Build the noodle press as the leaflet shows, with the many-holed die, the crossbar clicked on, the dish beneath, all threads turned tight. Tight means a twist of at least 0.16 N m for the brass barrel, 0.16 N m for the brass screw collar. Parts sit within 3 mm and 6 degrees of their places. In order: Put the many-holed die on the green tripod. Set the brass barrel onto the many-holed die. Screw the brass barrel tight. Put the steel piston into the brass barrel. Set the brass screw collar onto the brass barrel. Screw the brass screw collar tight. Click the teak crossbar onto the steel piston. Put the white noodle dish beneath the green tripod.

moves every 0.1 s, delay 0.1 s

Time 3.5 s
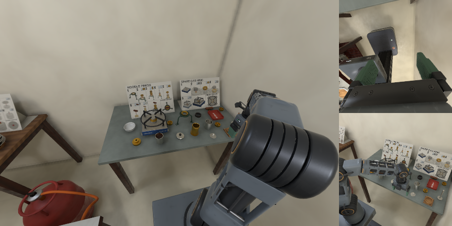C539 R591610344501600501598499522094e543541276

hold
R500498500
R500491500e500491500
R500483500e500482500
R500477500e500478500
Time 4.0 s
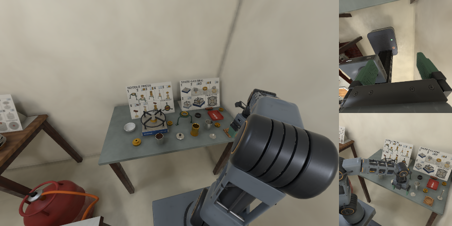C539 R591609344501600501598499522094e543542276

R500474500e499479499
R500476500e500480499
R500480500e500480500
R500481500e500480500
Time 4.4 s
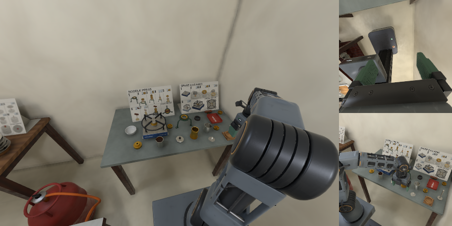C539 R591608344501600501598499522094e543542276

R500481500e500480500
R500485500e501480501
R500493500e501486501
hold
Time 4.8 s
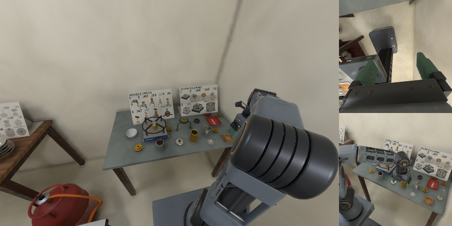C539 R591609344501600501598499522094e543542276

hold
hold
hold
hold
B504500494
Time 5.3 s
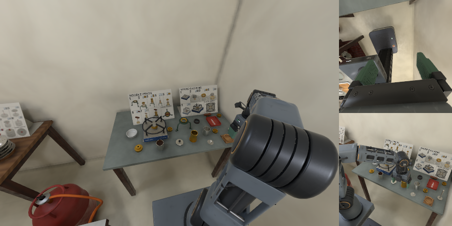C539 R591610344501600501598499522094e543541276

B513500482
B524499467
B533499454
R501500501 B541498444
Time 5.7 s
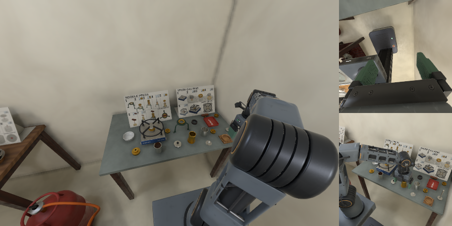C539 R591610344501600501598499522094e543541277

B547497436
B551497430
B553497430
B552497430
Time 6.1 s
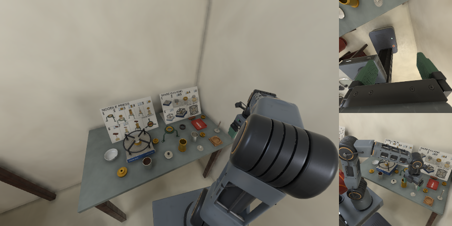C539 R591610344501600501598499522094e543541276

B549497434
B544497442
B537498452
B528499465
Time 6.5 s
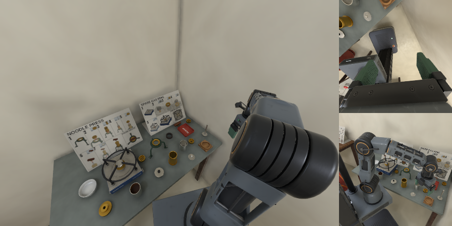C539 R591610344501600500598499522094e543541276

B517499478
B508500492
R499500499 B510500506
R499500500 B523500519
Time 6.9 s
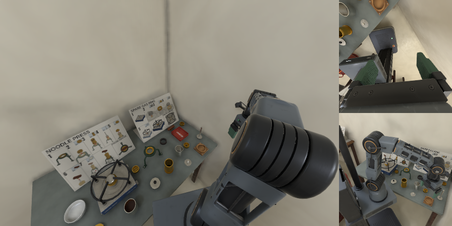C539 R591610344501600500598499522094e543541276

B538501529
B547501537
R499500501 B549501538
B544501535
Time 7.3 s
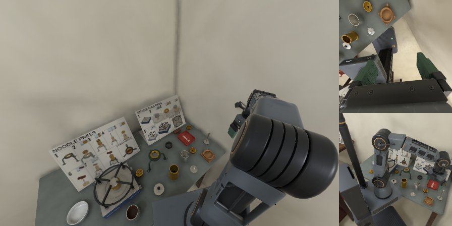C539 R591610344501600501598499522094e542541279

B534501527
B519500514
R501499497
hold
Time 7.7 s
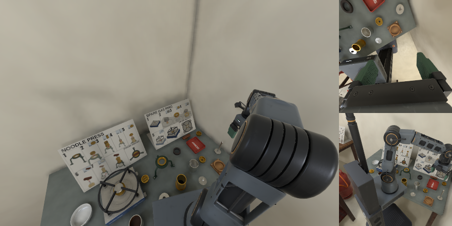C540 R591610344501600500598499522094e543541275

hold
hold
hold
hold
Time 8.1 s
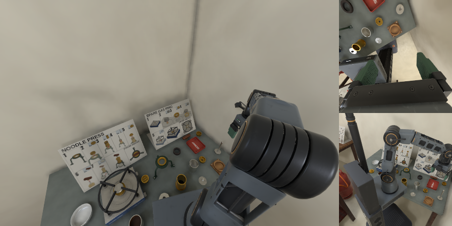C539 R591610344501600501598499522094e543541276

hold
R499501502500500500472
R497509508
R495518517500502499500
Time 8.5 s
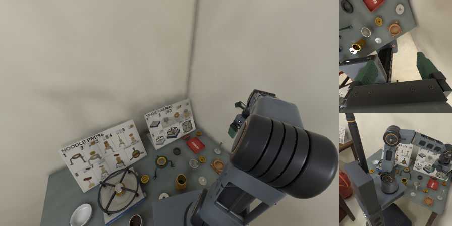C539 R591610344501600501598499522094e543541276

R491529529501508499500
R488537537502515498500
R487542540502519498500
R487544542502521498500
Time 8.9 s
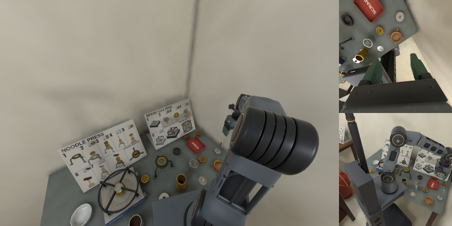C539 R587622356503600502599497510066e547543286

R487544544503522498500
R486545544504522498500
R486545543504523498500
R486544543504524498500
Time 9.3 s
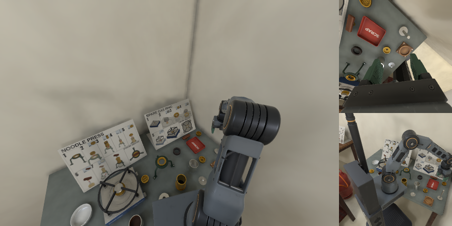C539 R581642375506600504597495477066e551551304

R487544544504524498500
R487544544505524498500
R486545544505524499500
R486544543505524499500
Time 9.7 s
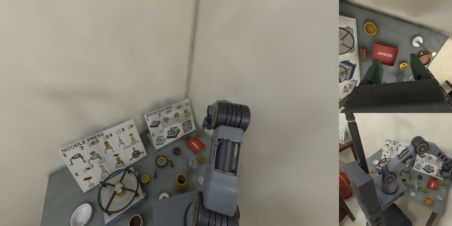C539 R575662394511599506582495443066e552565323

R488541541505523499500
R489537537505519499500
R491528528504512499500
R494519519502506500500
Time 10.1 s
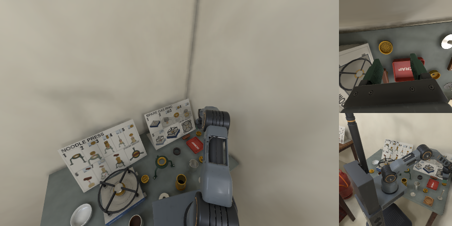C539 R569680412514599508559498419066e549585337

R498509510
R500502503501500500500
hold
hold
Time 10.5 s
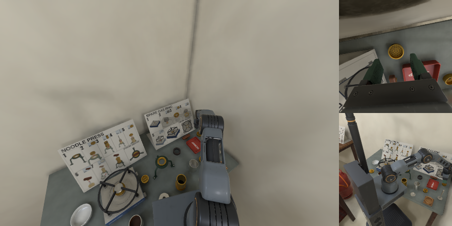C539 R567685417514599509554500416066e549592340

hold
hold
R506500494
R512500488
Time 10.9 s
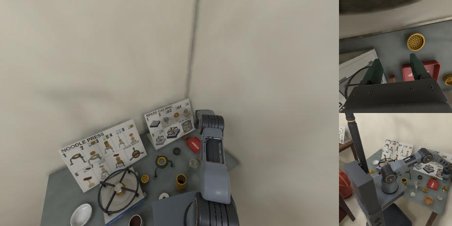C539 R567685417514599509554500416066e549592341

R514499487
R512500489
R506500494
R502500498
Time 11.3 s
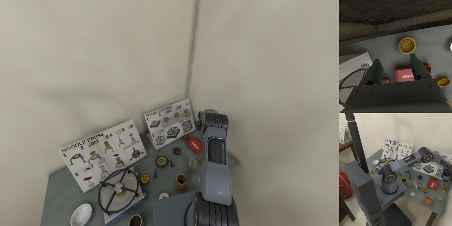C539 R573685412514599509554500416066e552588338

hold
hold
hold
R506507497500500499500
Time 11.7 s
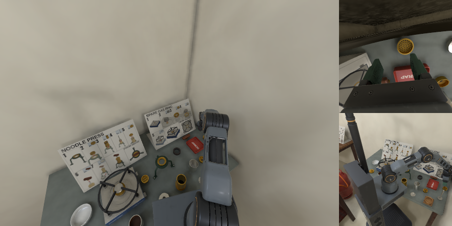C539 R573685411514598509554500416066e552588338

R512514493501500498500
R516520490502500498500
R517521490
R512520495501500499500
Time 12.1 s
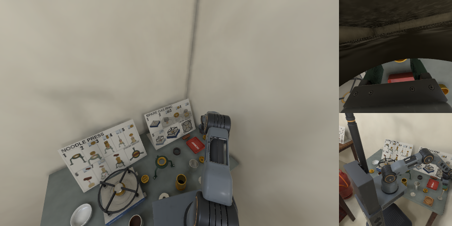C539 R579692408517598511554500416066e554590338

R506517500
R501509501
hold
R500499500
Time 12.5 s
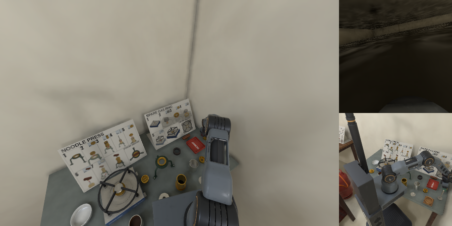C539 R581698408517598512554500416066e556594339

R500500500500500500460
R500500500500500500460
R500500500500500500460
hold
R500500500500500500460
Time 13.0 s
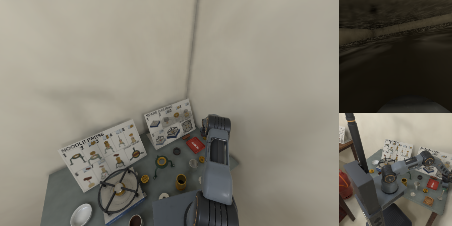C539 R581698408518598512554500416056e556594340

R500500500500500500460
R500500500500500500490
R500500500500500500490
R500500500500500500490
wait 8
R500489500
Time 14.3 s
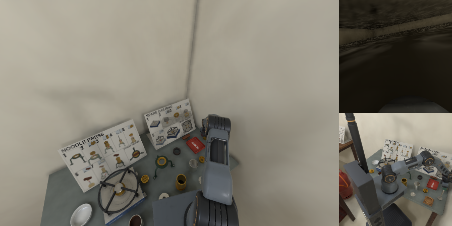C539 R581698408517598512554500416046e556594339

R498477500
R489470497499498500500
R478469493499496499500
R468472491499494499500
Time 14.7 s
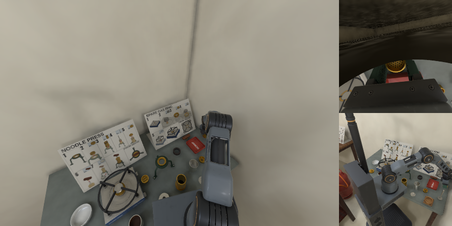C539 R578688407517598512556500417046e554587337

R463478490498494499500
R469486492498495500500
R479492494499496500500
R490496496
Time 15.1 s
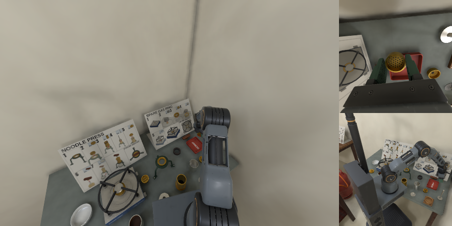C539 R564679403518598511563498422046e547577333

hold
hold
hold
B497500504
B487500517
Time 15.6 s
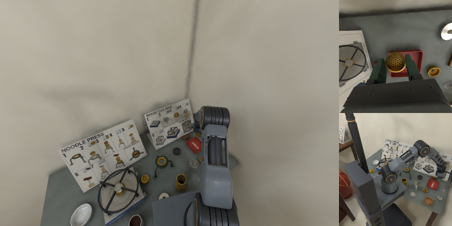C539 R562679402518598511564497423046e545575332

B473499534
R499498498 B462498547
B454498555
R499500500500499500500 B451498558
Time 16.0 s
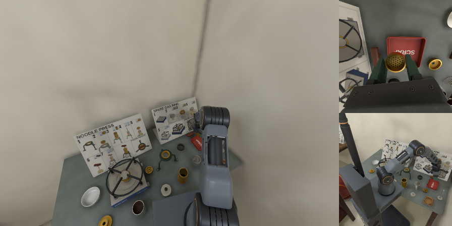C539 R562679402518598511564497423046e545575332

B453498557
B460498550
B471499537
R501501502 B484500519
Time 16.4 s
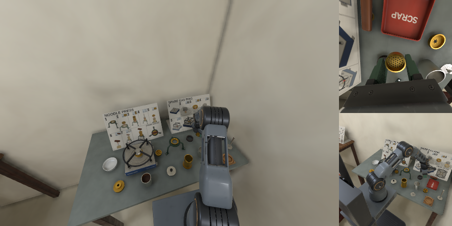C539 R562679403518598512564497423046e545575333

R502501502
R502501501
R501500500500501500500
hold
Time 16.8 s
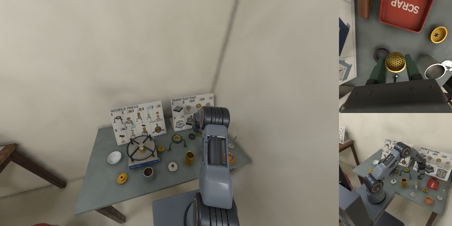C539 R562679402518598511564497423046e545575332

R500499500500500500500
hold
hold
hold
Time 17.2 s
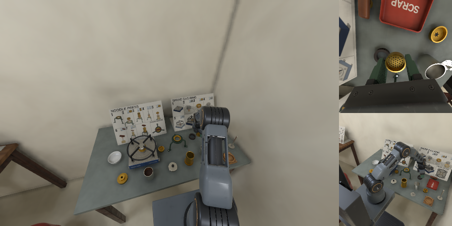C539 R562679402518598511564497423046e545575332

hold
hold
R491491497500499500500
R480483494500497500500
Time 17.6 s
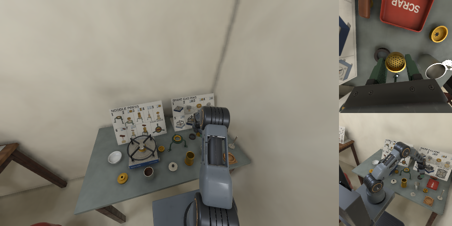C539 R562679402518598511564497423046e545575332

R465480490501495501500
R452482487501493501500
R445484484500492501500
R442486483500491501500
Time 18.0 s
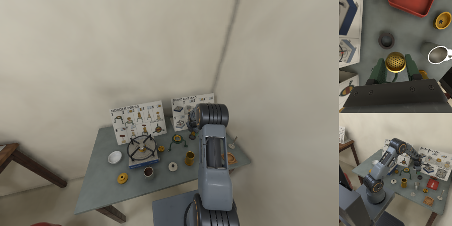C539 R548671398516598514569499428046e538567327

R444488484501490501500
R449491485501491501500
R461493489500493501500
R474495493500495500500
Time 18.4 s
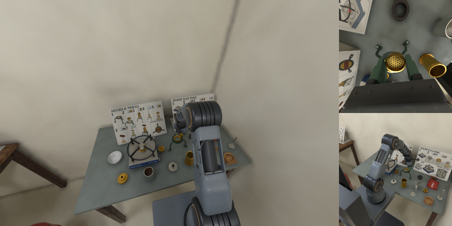C539 R523666391513598517579500438046e528561320

R488498497
R496500499
R500500500499500501500
hold
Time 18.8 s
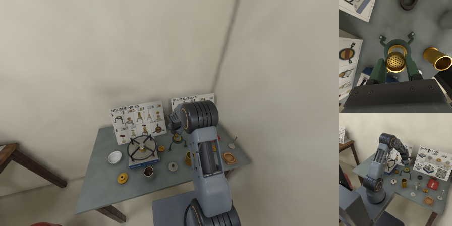C539 R516664389512598518581500442046e525560318

hold
hold
R502510500
R503518499
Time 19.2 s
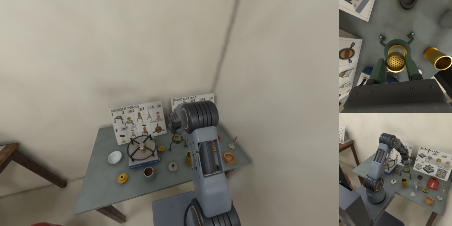C539 R516664389512598517581500442046e525560318

R502518499
R502514499
R501511500
R500508500
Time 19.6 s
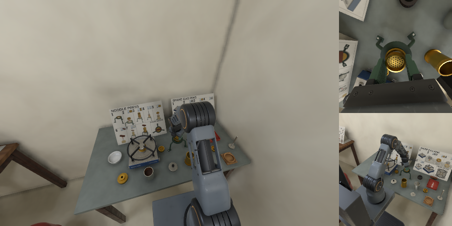C539 R517672389512598517581500442046e525563322

R500504500
R500501500
hold
hold
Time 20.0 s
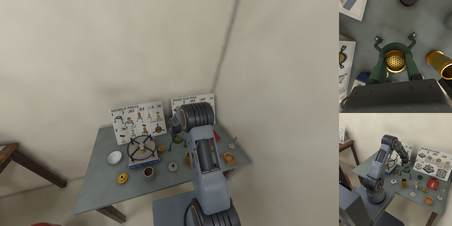C539 R517674389512598517581500442046e525564323

R500500500500500500516
hold
hold
hold
hold
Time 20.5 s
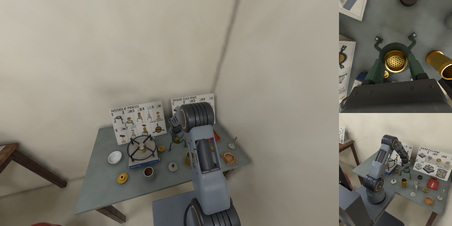C539 R517674389512598517581500442062e524564323

hold
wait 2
R500489500
R501480499500499500516
R504480492499495500500
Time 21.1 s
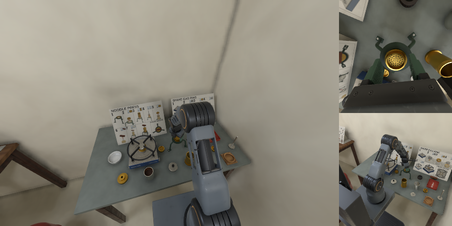C539 R517671389512598517582501442062e525563322

R509486484497489499500
R517495472494479499500
R523503461492471500500
R526509456491467501500
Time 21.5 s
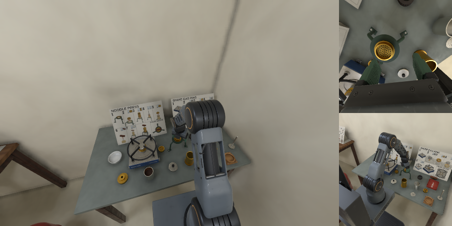C539 R522667382510598514591497458078e528557315

R527512454491465502500
R525513457492468503500
R522512463493473503500
R516510473495482502500
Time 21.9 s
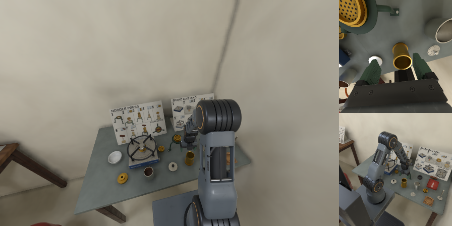C539 R534672360501600504599498513078e535553310

R510507482497490501500
R505503491
hold
hold
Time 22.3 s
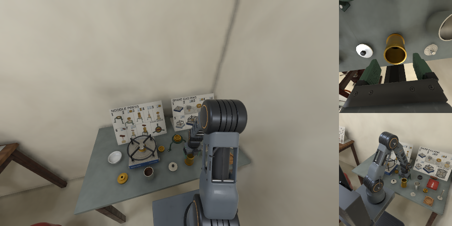C539 R538675354500600500597500526078e538552309

hold
hold
R499509504
R499518507
R499523506
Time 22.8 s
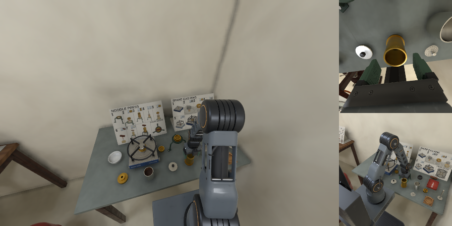C539 R538677355500600500597500526078e538553311

R500523502
R500522500
R500518500
R500510500
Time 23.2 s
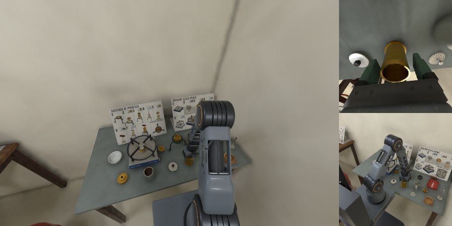C539 R538687356500600500597500526078e538560319

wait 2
R500500500500500500460
R500500500500500500460
R500500500500500500460
hold
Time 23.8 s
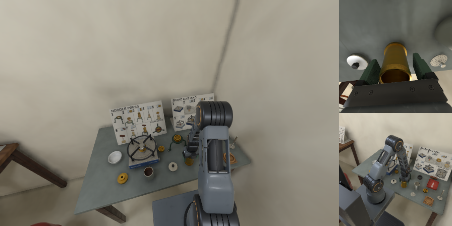C539 R538689356500600500597500526078e538561321

R500500499500500500460
R500500499500500500460
R500500500500500500460
R500500501500500500490
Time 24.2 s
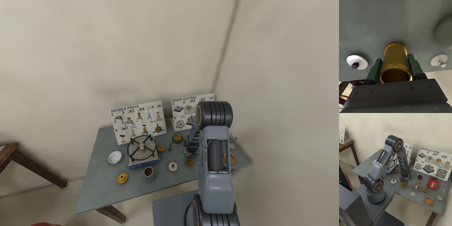C539 R538689355500600500597500526055e538561321

R500500500500500500490
R500500500500500500490
hold
hold
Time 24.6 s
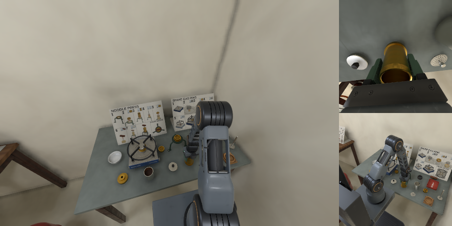C539 R538689355500600500597500526055e538561321

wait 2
R500488500500499500500
R500476501500496500500
R499470503500481500500
R498469506500466500500
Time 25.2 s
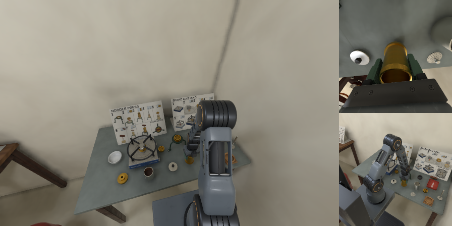C539 R538682356500600500595500532055e537558317

R498471511500458501500
R497474515500454501500
R496477518500452500500
R495479520500452500500
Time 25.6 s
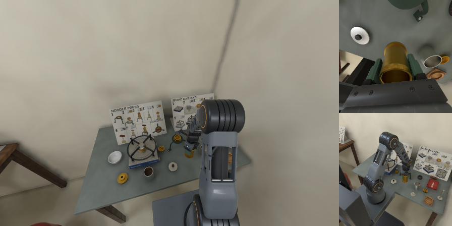C539 R537671360500600500562500578055e537553310

R495480521500453500500
R495482522500452501500
R494483524500452501500
R494485524501453501500
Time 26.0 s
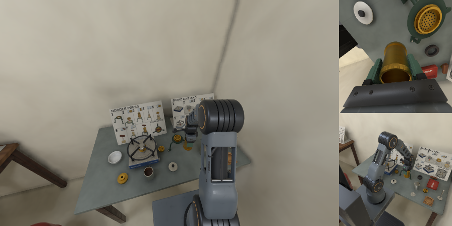C539 R534662370500600500484500599055e536552309

R494486525501452501500
R494486525500453500500
R494489524500456500500
R495494522501461501500
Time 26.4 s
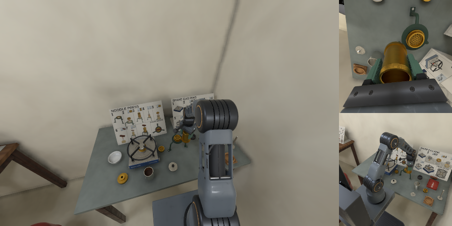C539 R531656381500600499422501563055e535555313

R496501517501471501500
R497506511500482500500
R498505505500491500500
hold
